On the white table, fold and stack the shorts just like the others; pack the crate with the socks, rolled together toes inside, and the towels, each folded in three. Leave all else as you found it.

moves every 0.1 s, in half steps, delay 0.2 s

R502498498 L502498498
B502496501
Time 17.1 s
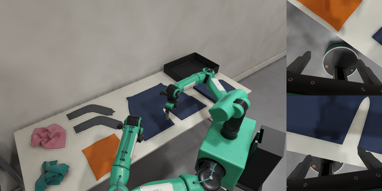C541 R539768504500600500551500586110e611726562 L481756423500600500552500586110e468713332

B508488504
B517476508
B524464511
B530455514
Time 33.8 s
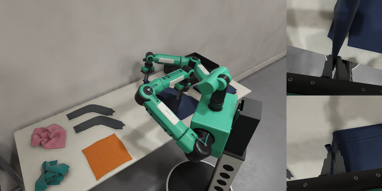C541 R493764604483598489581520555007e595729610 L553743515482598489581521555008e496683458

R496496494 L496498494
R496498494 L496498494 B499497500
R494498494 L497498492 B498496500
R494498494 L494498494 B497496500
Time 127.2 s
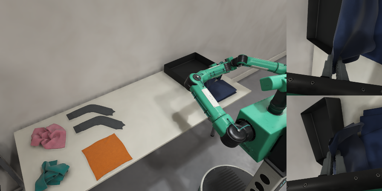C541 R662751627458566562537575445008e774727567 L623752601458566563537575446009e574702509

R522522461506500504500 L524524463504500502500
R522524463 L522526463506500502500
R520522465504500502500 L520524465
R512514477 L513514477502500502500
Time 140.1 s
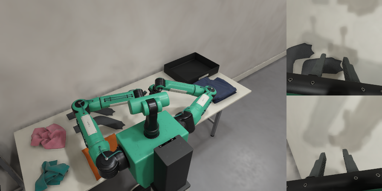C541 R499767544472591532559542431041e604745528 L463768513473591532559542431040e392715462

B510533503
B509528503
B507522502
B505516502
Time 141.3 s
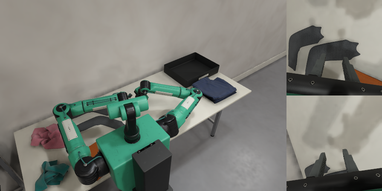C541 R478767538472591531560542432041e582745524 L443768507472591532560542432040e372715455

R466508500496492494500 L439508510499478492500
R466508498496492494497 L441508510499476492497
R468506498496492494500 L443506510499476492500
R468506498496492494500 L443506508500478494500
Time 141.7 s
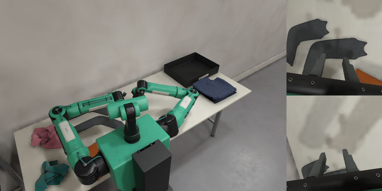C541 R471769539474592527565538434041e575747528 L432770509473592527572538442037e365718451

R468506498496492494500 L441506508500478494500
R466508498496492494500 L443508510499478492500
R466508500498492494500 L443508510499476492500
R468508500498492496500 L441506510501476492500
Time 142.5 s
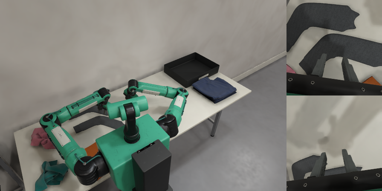C541 R458773539479596520575529441038e558751535 L408773515475595517590529468037e354723442

R468508500496492494500 L443508510499478492500
R468506500496490494500 L443506510500478494500
R466506498496492496500 L443506508500478494500
R468506498496492496497 L443506508501478492497
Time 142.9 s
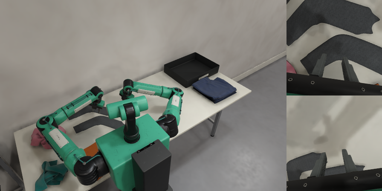C541 R452774540482597516580524444038e551752536 L398775517478597512595524482037e351725439

R468506498496492494500 L443508510501476492500
R468506498496492494500 L443506510501476492500
R468508500496492494500 L445506511498478494500
R468508500496492494500 L445506511498478494500
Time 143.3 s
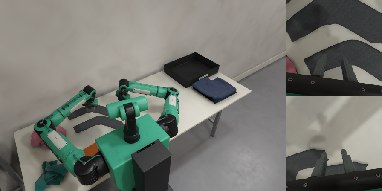C541 R444776540486598512584518449035e541752538 L384777520482598508598518500034e348728435

R468506498496492496500e464488506 L445508511498478494500e496504496
R468506498496492496500e467474508 L443508510501476492500
R468506498498492494500e464482506 L445506509501476492500
R468506500496492494500e460496501 L445506509501478492500
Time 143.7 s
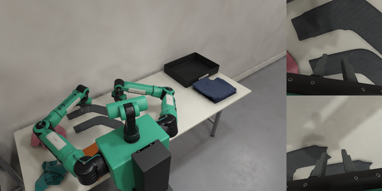C541 R438778540489599508587514453035e535751539 L374778523486599505598513514034e347729434

R468508500496492494500e458502499 L443506510500478494500
R470508500496492496500e460500499 L443506512500478494500
R468506500496490496500 L445506513498478494500
R468506500496490496500 L447504511499476492500
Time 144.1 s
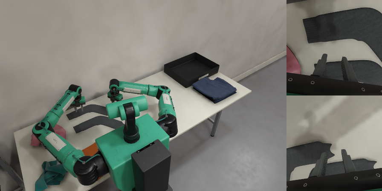C541 R431780540493600505591508459035e526749539 L361780526491600502594507532034e346730434

R468508498496492494500 L447506511501476492500
R470508498496492494497 L445508511500478494497
R470506500496492494500e460486497 L445508511500478494500
R472504500498492496500e464472500 L449506511500478494500
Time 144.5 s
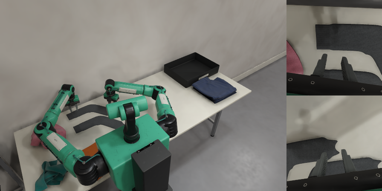C541 R424782541498600501593503465035e517748539 L349782529497600500588502548031e348732435

R482502499498496498500e476478500 L470502506500486496500
hold
R502498498500500500500
R502496498
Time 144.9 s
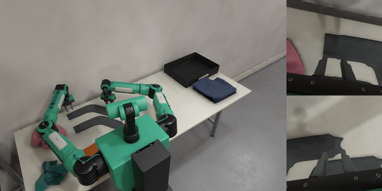C541 R420783541500600500595500468032e513744539 L342783531501600500583500557031e350732438

L500498496
hold
hold
hold
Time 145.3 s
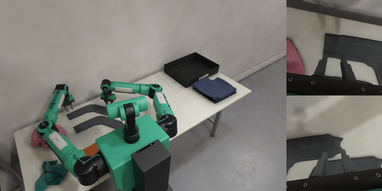C541 R420783541500600500595500468032e513744539 L342783531500600500583500556031e350732437

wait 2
R498508498 L500508498
R496518496 L500520500
R496524496 L500526500
R496524496 L498526498
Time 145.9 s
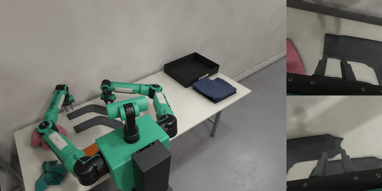C541 R420784541500600500595500468032e513745539 L342784531500600500583500556031e350733437

R496524496 L498526498
R496522496 L498526498
R496522496 L500524498
R496524496 L500524498
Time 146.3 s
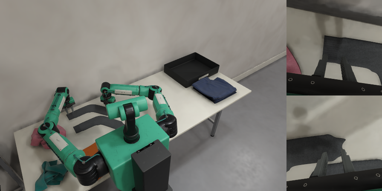C541 R418790540500600500595500468032e512747538 L341790531500600500583500556031e350736438

R496524496 L500524498e509510511
R496524498 L500526500e511508511
R496522498 L500524500
R496520496 L500524498
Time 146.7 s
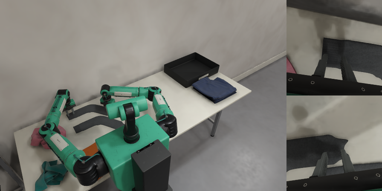C541 R417795540500600500595500468032e511750538 L341796531500600500583500556031e351738438

R498512496 L500514498
hold
hold
hold
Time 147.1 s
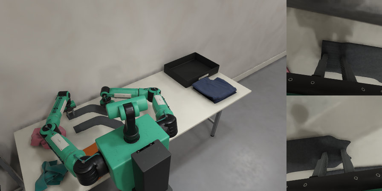C541 R417799540500600500595500468032e511751537 L341800532500600500583500556031e351740438

R500502500
hold
R502502498
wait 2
R500502500500500500494 L502502498500500500494
R498502500500500500490 L504502500500500500490
R496502500 L506502500
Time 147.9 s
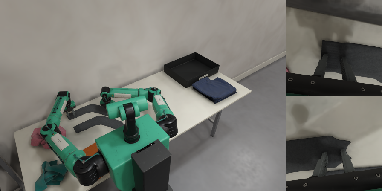C541 R417799540500600500595500468032e511751537 L341800532500600500583500556031e351740439

R496502500500500498495 L506502500500500500495
R496502500 L506502500
R496502500500500500496 L506502500500500500496
L506502500
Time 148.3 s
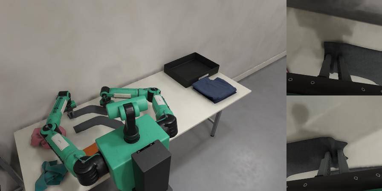C541 R416799540500600500595500468017e509751537 L341800532500600500583500556016e352740439

R498502500500500500496 L506502500500500500496
R496502500
R496502500500500500497 L504502500498500500497
R498502500 L504502500
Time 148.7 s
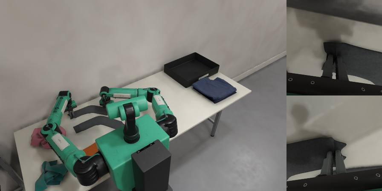C541 R415799540500600500595500468007e509751537 L342800533500600500583500556008e352740440

R498502500 L506502500500500500500
R496502502 L506502500
L506502500
R498502500 L504502500500500500490
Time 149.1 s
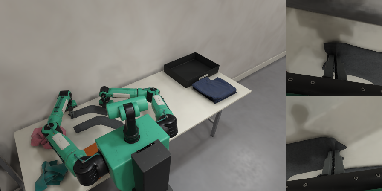C541 R414799540500600500595500468003e508751537 L343800533500600500583500556004e353740440

hold
hold
R500492498 L502492496
R502482496 L504480496
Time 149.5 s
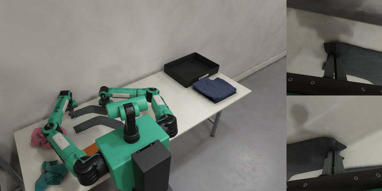C541 R414799541500600500595500468003e508751537 L343800533500600500583500556003e353740441

R502474494 L504474494
R504472492 L504470492
R504472492 L505472490
R506474492 L504474492
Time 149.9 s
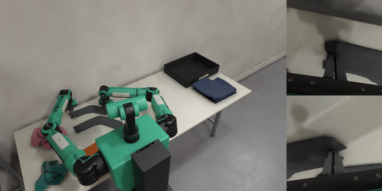C541 R414795540500600500595500468003e508749537 L344797533500600500583500556003e352738439

R507476490 L509476491
R509476489 L511476489
R511476485 L511476485
R513476481 L511474483
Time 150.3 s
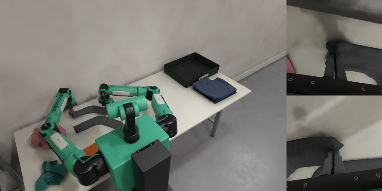C541 R415791539500600500595500468003e509747538 L345791531500600500583500556003e350737438

R513476479 L513476481e491488491
R513478477 L515480479e489490485
R515484477 L513484479e491494489
R515490477 L515488479
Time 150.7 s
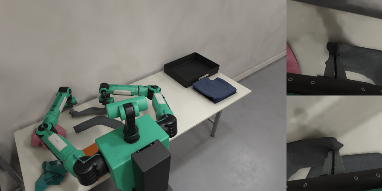C541 R417786536500600500595500468003e510746538 L347787529500600500583500556003e348735435

R517494477 L515494477
R516498475 L516500475
R516498475 L517500477
R518500473 L518500475
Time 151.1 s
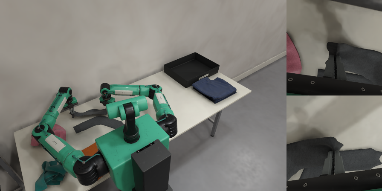C541 R420784531500600500595500468003e513746539 L350785524499600500583501556003e345734431

R520500471 L520500475
R520500471 L518500475
R520500471 L518500475
R518502471 L520500473
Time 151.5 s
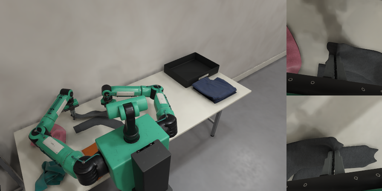C541 R424785525500600500595500468003e516747539 L354786519499600500583500556003e341735426

R518502473 L520502473
R518502473e510496503 L518502475
R520506473e512484505 L517506477e495502490
R518508473e512488503 L517508477e491502485
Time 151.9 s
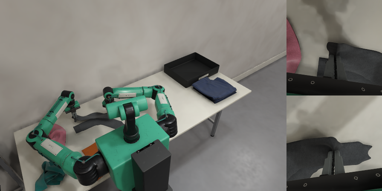C541 R427785520500600500595500468003e518747539 L357786514499600500583500556003e339736423

R518512475 L518512475e493506486
R518518473 L518518475
R518520475 L515520477
R515520477 L515520479
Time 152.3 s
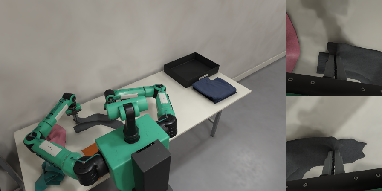C541 R431788514500600500595500468003e521746540 L361789509500600500583500556003e337737419

R515518477 L515518479
R513516479 L513516481
R511512483 L511512485
R511510485 L511510487
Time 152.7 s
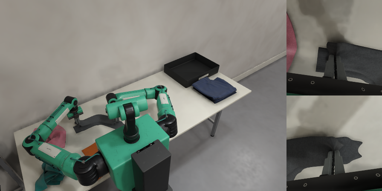C541 R434792510500600500595500468003e523749539 L364793505500600500583500556003e336740416

R511508485 L509510487
R511508487 L509508487
R509508489 L509506489
R507506488 L509506491
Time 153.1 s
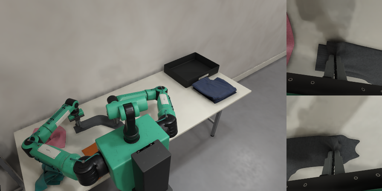C541 R436795507500600500595500468003e524750539 L366796502500600500583500556003e335741414

R507504490 L507506490
R506504492 L504504492
L502500494
hold
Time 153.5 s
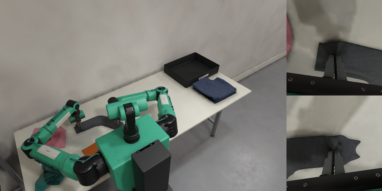C541 R438796505500600500595500468003e525751539 L367797500500600500583500556003e335742413

R500498498
hold
hold
R502494498 L502496496
R502492496 L504492494
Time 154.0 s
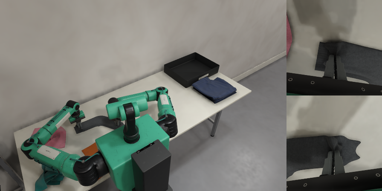C541 R438797505500600500595500468003e525751539 L367797500500600500583500556003e335742413

R500492494 L504492492
R500496494 L505496490
R502502494 L505502490
R502506494 L505506490
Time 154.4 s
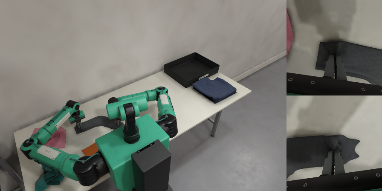C541 R438795504500600500595500468003e524751539 L367796499500600500583500556003e334742413

R502508494 L504508492
R502506494500500500505 L503506492500500500510
R504504494 L500504494500500500505
R504500494500500500509 L498500494
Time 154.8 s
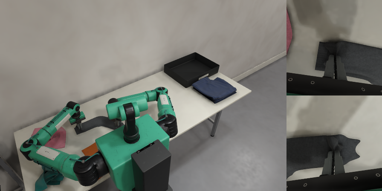C541 R438797503500600500595500468007e524752539 L368798497500600500583500556013e334743411

R506500496 L496498494500500500506
R508498497500500500507 L494498494500500500516
R510498497 L492498494
R510498497500500500508 L492498494502500500507
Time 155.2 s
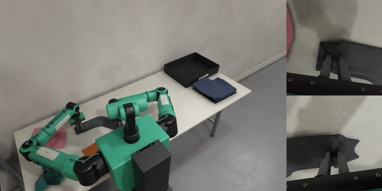C541 R439797502500600500595500468023e525752539 L367798496500600500583500556023e334743410

R508500497 L494498496
R508498495500500500507 L496498496500500500508
R506498496 L496498496
R504498498
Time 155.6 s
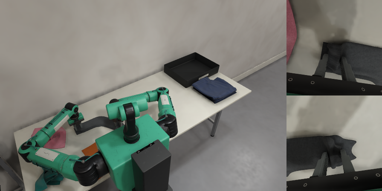C541 R441797502500600500595500468038e526752539 L366798495500600500583500556038e333743409

R502494498 L500492498e500494502
R500488500 L502486498e500488504
R498480500 L502480500
R496476500500500500503 L504478500500500500503
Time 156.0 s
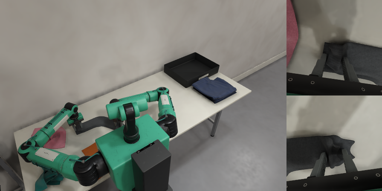C541 R441796502500600500595500468038e526752539 L365797495500600500583500556038e333741408

R498482500 L504482500
L502492498
hold
hold
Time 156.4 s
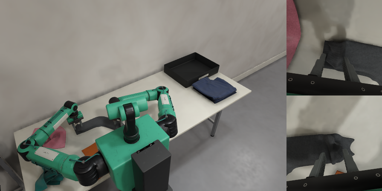C541 R440793502500600500595500468041e526750539 L366794495500600500583500556041e332740409

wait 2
R502504498 L502504498
R504510498500502500503 L504510500
R506512498 L506512500
R506512498 L506512500500500500503
R504512498502502500500 L506512500
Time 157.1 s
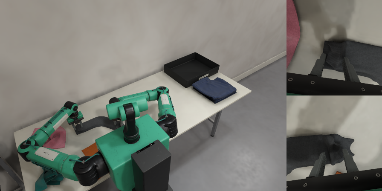C541 R441794502500600500594500467044e526751539 L366796495500600500583500556041e333741409

R504512498 L506512500
R506510498500502500500 L506512500
R506510498 L506512500
R504506498500502502500
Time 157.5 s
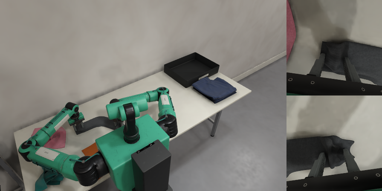C541 R441797502500600500594500466044e527752539 L367798496500600500583500556044e333742409

hold
hold
hold
R500502498
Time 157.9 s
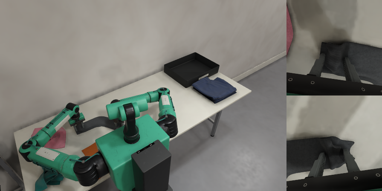C541 R442799502499600500594501465044e528753539 L367800496500600500583500556044e333743410

R502504498
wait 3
R500502500500500498496 L504504498500500500495
R498502500500500498491 L506504500500500500490
R496502502
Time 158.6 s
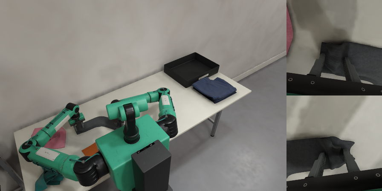C541 R442799502499600500594501465044e528753539 L367800496500600500583500556044e333743410

R496502502498500498493 L504504500498500502495
L504504502
R498504500500500500496 L504504502500500502495
R496504500 L504504500
